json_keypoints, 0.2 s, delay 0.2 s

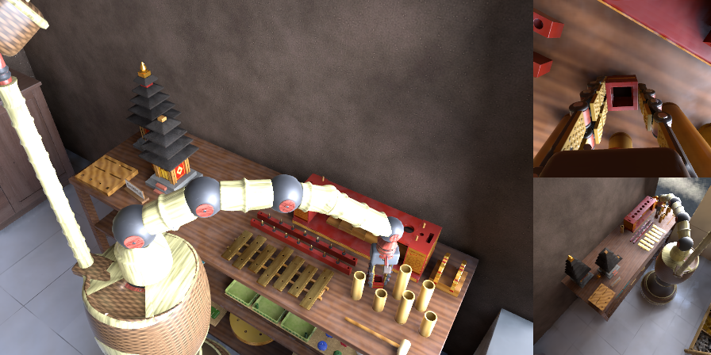R 427 -687 28, 0 0 -100, 29 -96 0, 39. Base. Camera -624 -692 1422, 68 29 -67, 37 -93 -2
{"arm": {"points": [427.0, -687.0, 148.0, 418.0, -659.0, 28.0, 435.3, -715.5, 28.1]}, "base": [0.0, 0.0, 0.000]}

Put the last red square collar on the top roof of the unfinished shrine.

{"arm": {"points": [426.8, -687.2, 150.9, 419.2, -663.6, 30.8, 433.9, -711.7, 31.0]}}
